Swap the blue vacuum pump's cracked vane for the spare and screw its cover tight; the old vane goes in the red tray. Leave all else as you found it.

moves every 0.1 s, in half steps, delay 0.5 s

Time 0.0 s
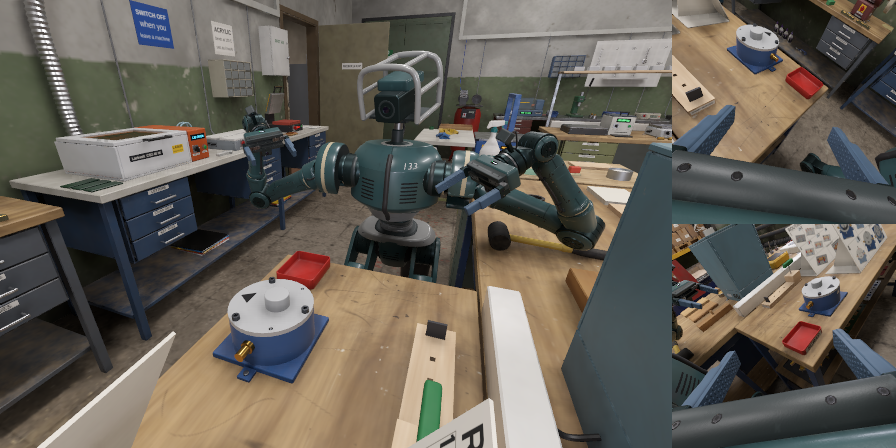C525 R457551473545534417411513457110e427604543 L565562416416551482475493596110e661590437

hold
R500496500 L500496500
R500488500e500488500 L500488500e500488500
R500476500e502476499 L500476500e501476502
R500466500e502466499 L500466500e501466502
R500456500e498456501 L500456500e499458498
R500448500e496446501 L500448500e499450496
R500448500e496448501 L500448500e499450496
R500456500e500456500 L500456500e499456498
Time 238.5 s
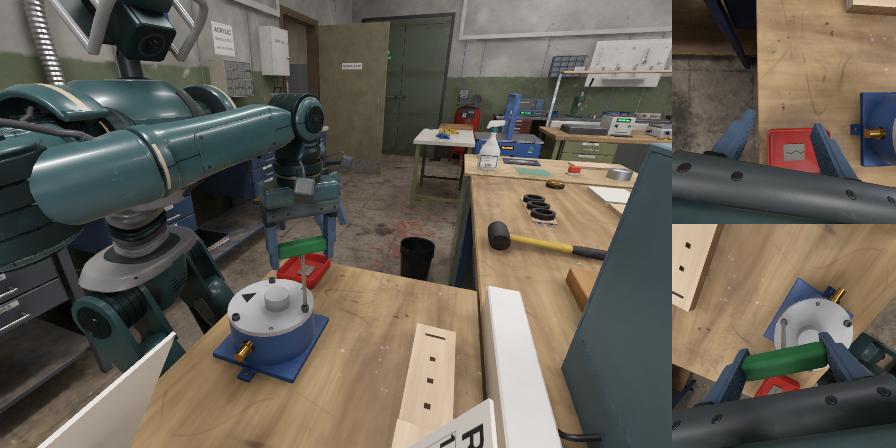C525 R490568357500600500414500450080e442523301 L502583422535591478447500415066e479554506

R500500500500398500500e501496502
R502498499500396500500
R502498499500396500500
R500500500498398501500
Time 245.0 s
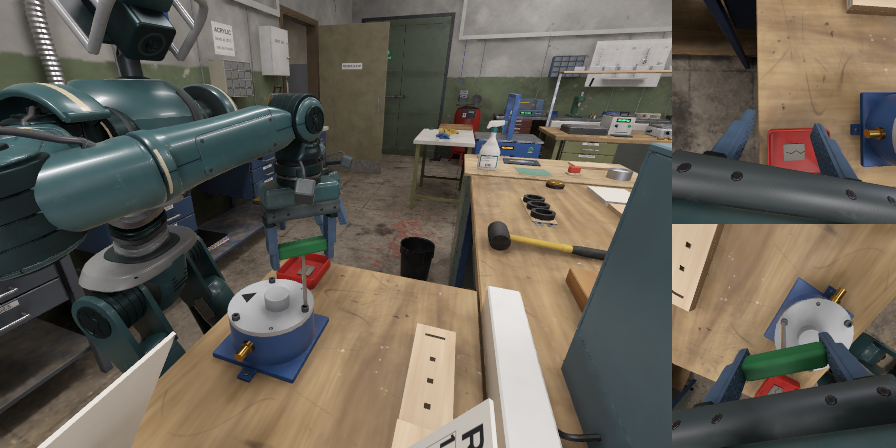C525 R490569357500600500414500449080e442525301 L502582422535591478447500415066e479554506

R500498500501398502500
R500500500501398502500
R501500502500398500500e499498498
R501500502500398500500
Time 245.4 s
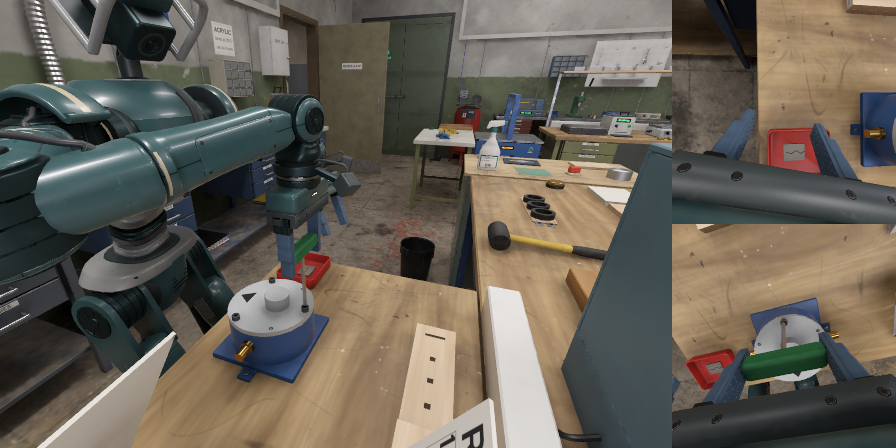C525 R489569357500600500473500404080e442526301 L502582422535591478447500415066e479554506

R500500500500398500500
R500500500501396502500
R500500500501396502500
R501500502500398500500
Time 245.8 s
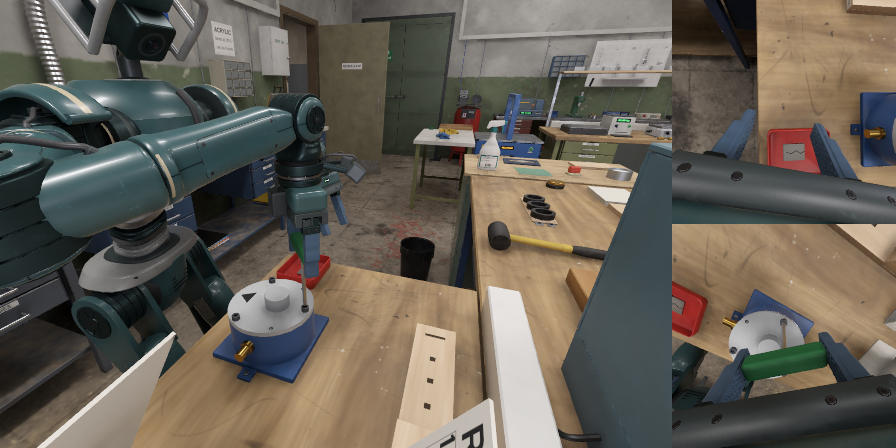C525 R490569357500600500547500412080e442526301 L502582422535591478447500415066e479554506

R500500500500398500500
R500500500500398500500e500494500
R500500500500398500500
R500498500500398500500
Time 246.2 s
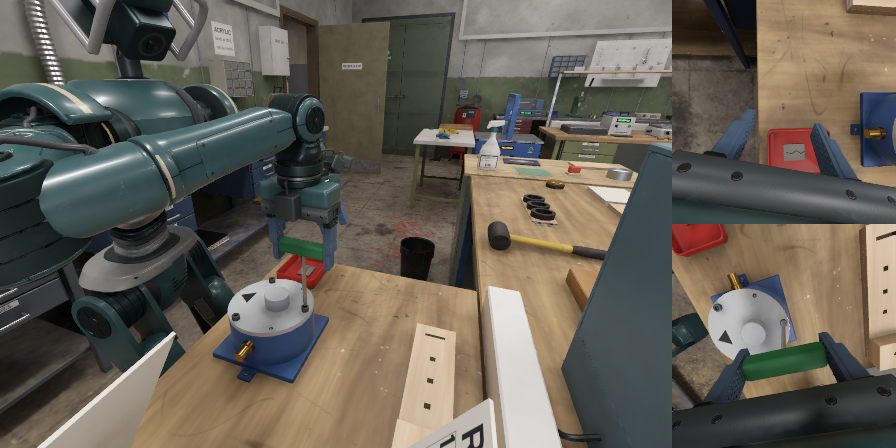C525 R490569357500600500595500470080e442527301 L502583422535591478447500415066e479554506

R500498500498398501500
R500500500498398501500
R499500503501396502500
R498500501501396502500
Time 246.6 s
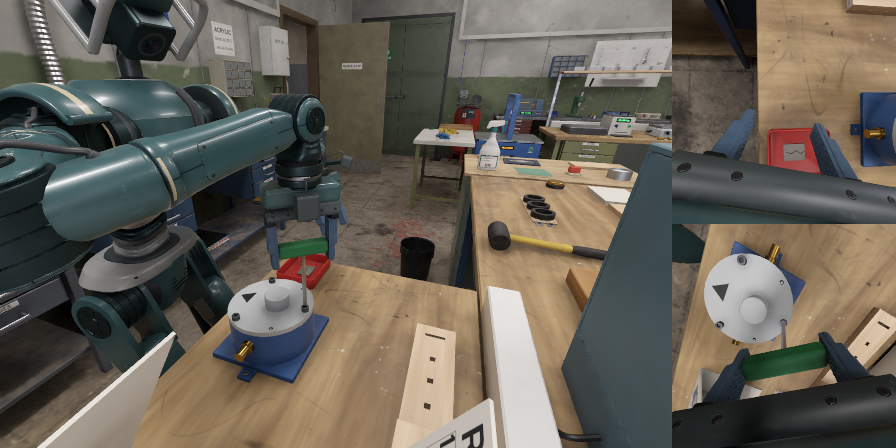C525 R490569357500600500590500544080e442527301 L502582422535591478447500415066e479554506

R500502500500402500500
R500508500500424500500
R500514500500450500500
R500512500498476501500
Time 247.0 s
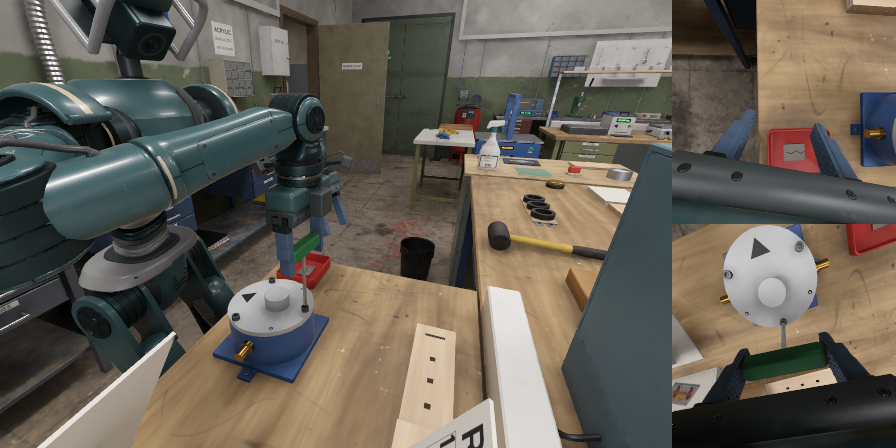C525 R490569357500600500534500594080e442527301 L502583422535591478447500415066e479554506

R500506500500492500500
hold
hold
R500502500500546500500e500496500
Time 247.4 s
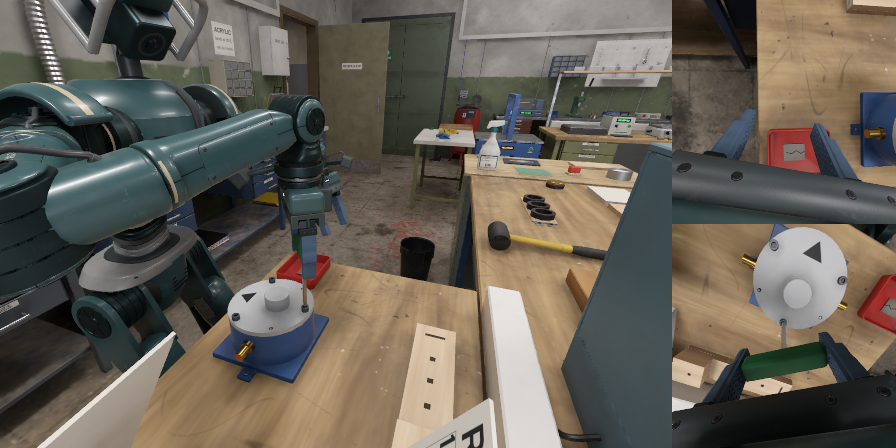C525 R490569358500600500466500594080e442528301 L502583422535591478447500415066e479554506

R501502502500592500500
R500502500500610500500
R500502500500608500500
R500502500502608499500e497496497
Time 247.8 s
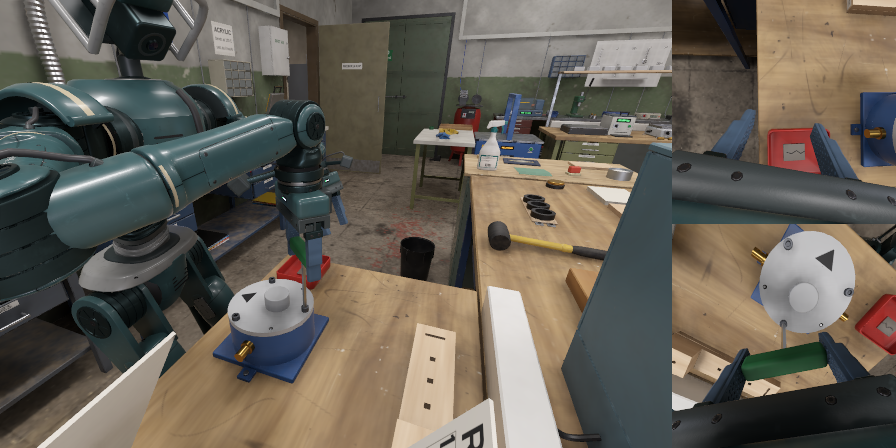C525 R490571357500600500455500590080e442529301 L502583422535591478447500415066e479554506

R500502500500610500500
R500502500500610500500
R500502500500610500500
R500502500502610499500
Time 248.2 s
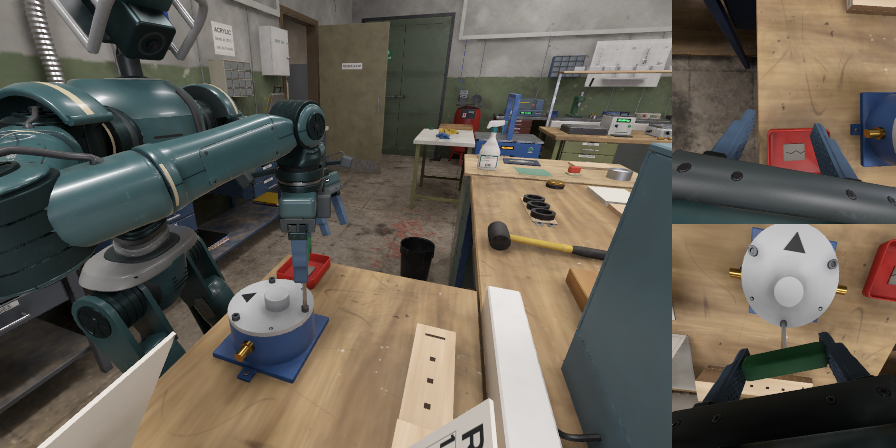C525 R490571357500600500508500600080e442528301 L502583422535591478447500415066e479554506

R500502500501610497500
R498502501501608497500e497496497
R501502502502608499500
R501502502502610499500
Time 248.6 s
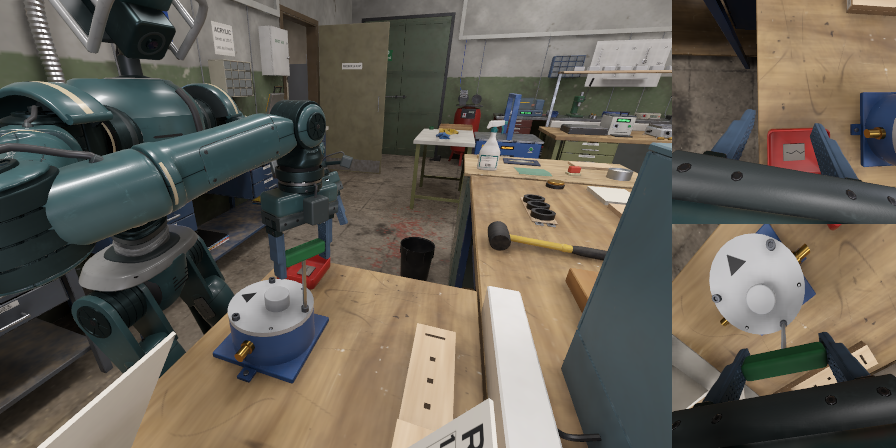C525 R490571357500600500578501562080e442528301 L502583422535591478447500415066e479554506

R501502502502610499500
R501502502502608499500
R501502502502610499500e500496500
R501502502501610497500
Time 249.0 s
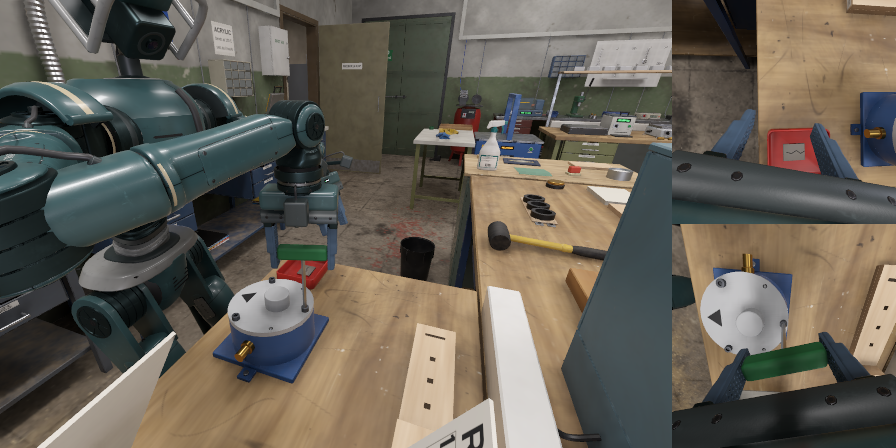C525 R490571357500600500599500486080e442528301 L502583422535591478447500415066e479554506

R501502502501608497500
R501502502501608497500
R501502502501610497500
R501502502501610497500
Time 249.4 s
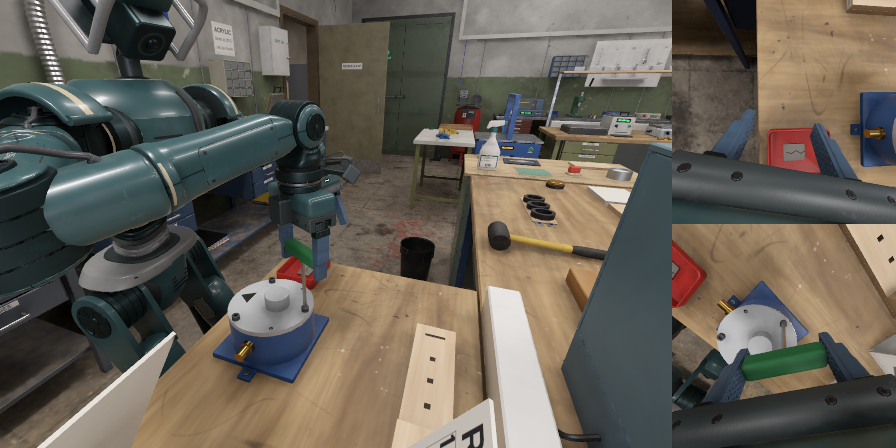C525 R490571357500600500557500418080e442528301 L502582422535591478447500415066e479554506

R501502502502610499500e500496500
R501502502502610499500
R501502502501610497500
R500502500499608498500
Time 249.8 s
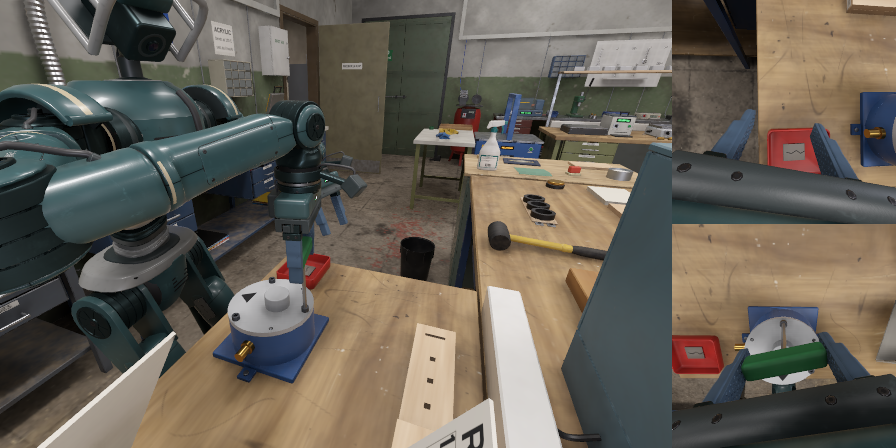C525 R489571357500600500479499402080e442527301 L502582422535591478447500415066e479554506

R502502499502600499500
R502502499500564500500
R500502500500524500500
hold
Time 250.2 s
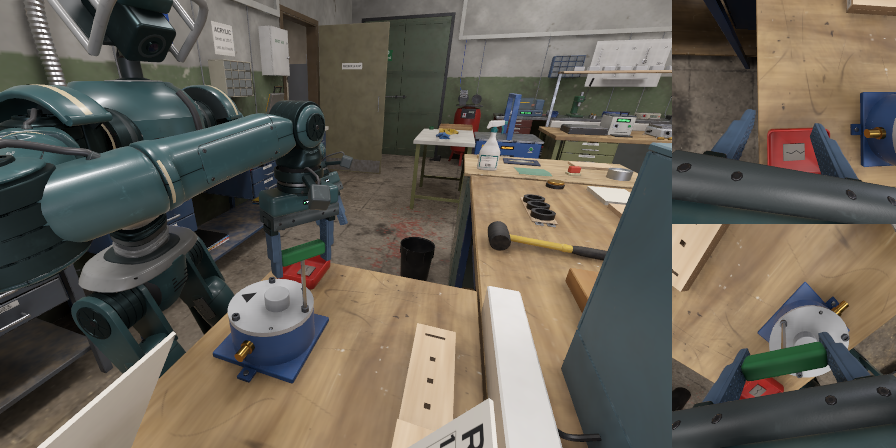C525 R489571357500600500414499449080e442527301 L502583422535591478447500415066e479554506

hold
R500496500500482500500
R500488500500462500500
R500488500500430500500e500490500
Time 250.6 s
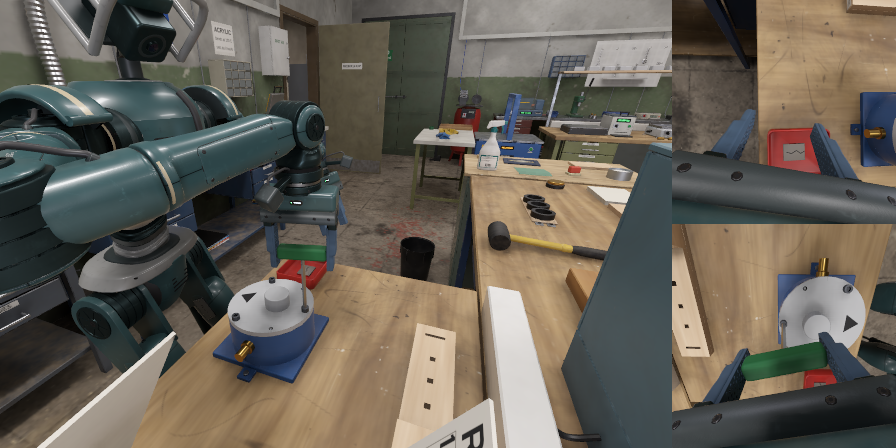C525 R490571357500600500401500514080e442527301 L502582422535591478447500415066e479554506

R500492500500404500500e500492500
R500498500500396500500e500498500
R500500500500396500500
R502498499500396500500
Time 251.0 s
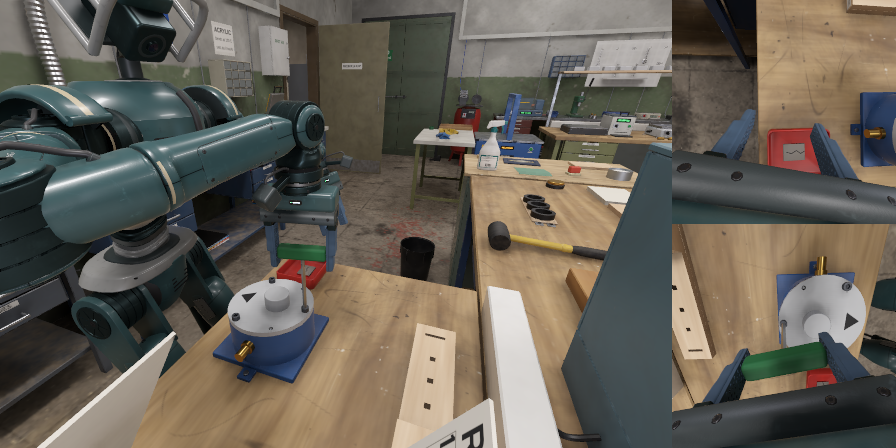C525 R489571357500600500401500511080e442527301 L502583422535591478447500415066e479554506

R502498499500398500500
R500500500500398500500
R500500500498398501500
R500500500498398501500
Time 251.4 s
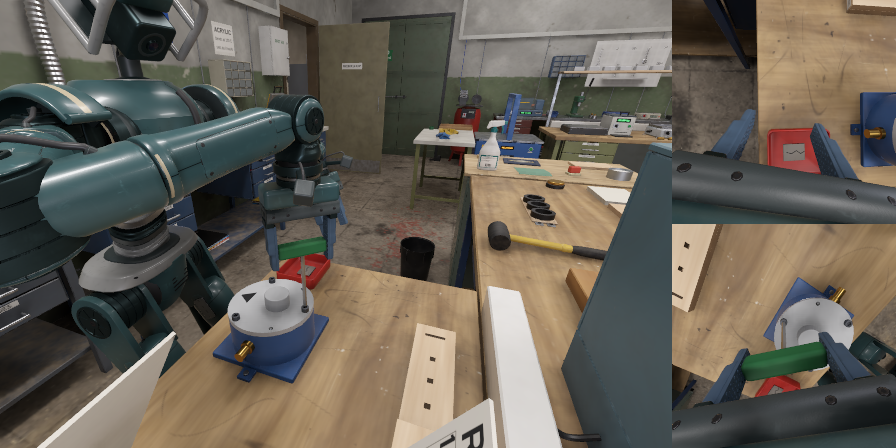C525 R489569358500600500413500450080e442526301 L502583422535591478447500415066e479554506

R500500500501398502500
R500500500501398502500e500496500
R500500500500398500500
R500500500500396500500
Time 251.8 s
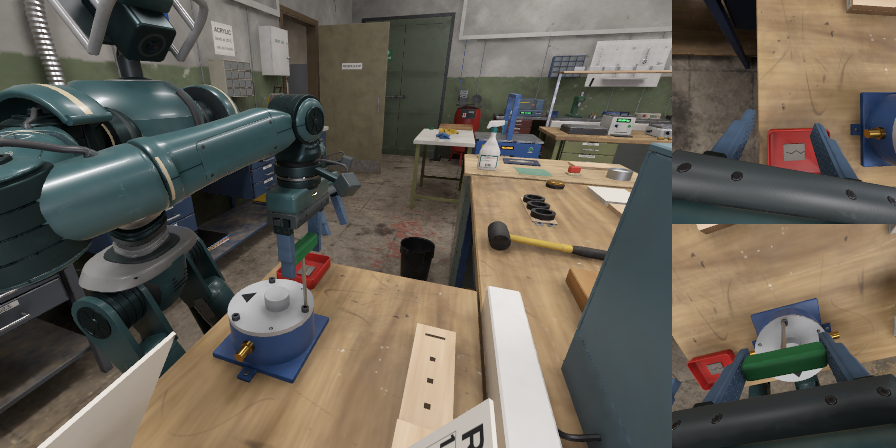C525 R490569357500600500473500404080e442527301 L502582422535591478447500415066e479554506

R500500500500396500500
R502500499500398500500
R500500500500398500500
R500500500499398503500
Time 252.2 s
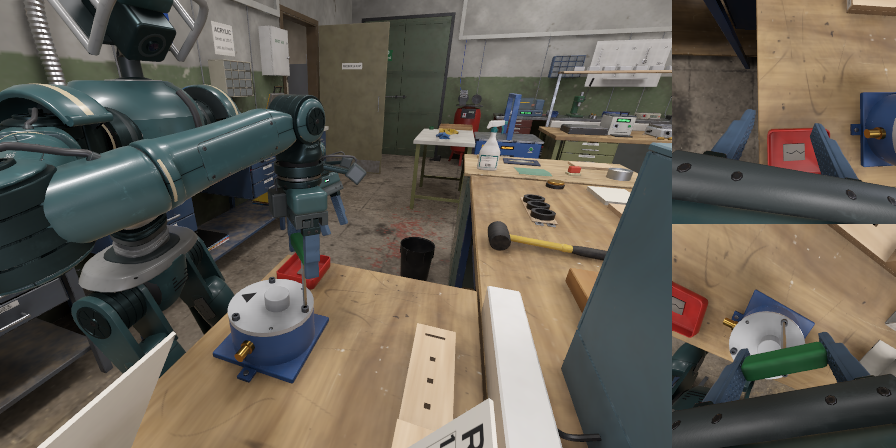C525 R490569357500600500547500412080e442527301 L502582422535591478447500415066e479554506

R500498500499398503500
R501498502500398500500e500496500
R501500502500398500500
R500500500500396500500
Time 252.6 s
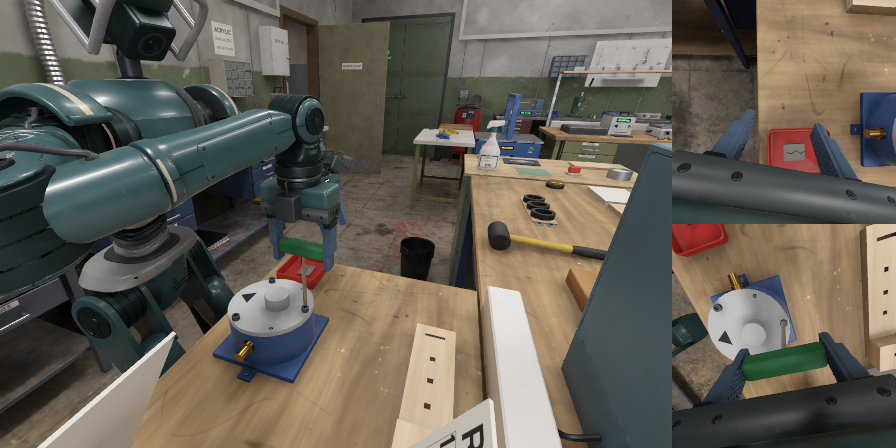C525 R490569357500600500595500470080e442528301 L502583422535591478447500415066e479554506

R500500500501396502500
R500500500500398500500
R500500500500398500500
R500500500500398500500
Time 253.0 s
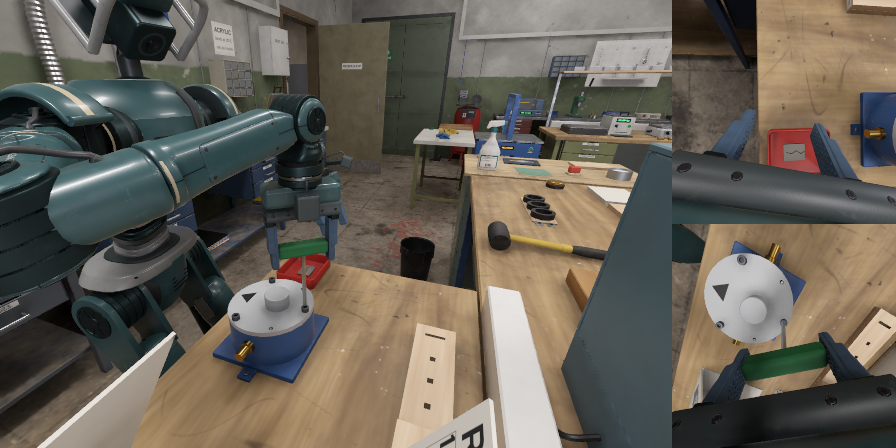C525 R490569357500600500590500544080e442528301 L502582422535591478447500415066e479554506

R500500500498402501500
R498508501498424501500e499496498
R498516501500450500500
R500510500500474500500
